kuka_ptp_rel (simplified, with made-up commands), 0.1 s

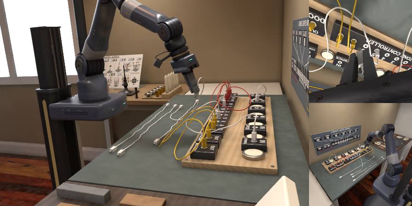R joints 25 42 73 16 51 -76, 598 -195 992, 32 8 -94, -65 74 -15, 12. Torso joints 525. Base. Camera 815 -1194 1187, -34 91 -22, 94 33 -7

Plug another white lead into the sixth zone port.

PTP_REL {A1 0.06, A2 2.22, A3 0.00, A4 6.56, A5 -2.33, A6 -1.73}
GRIP(0.0)
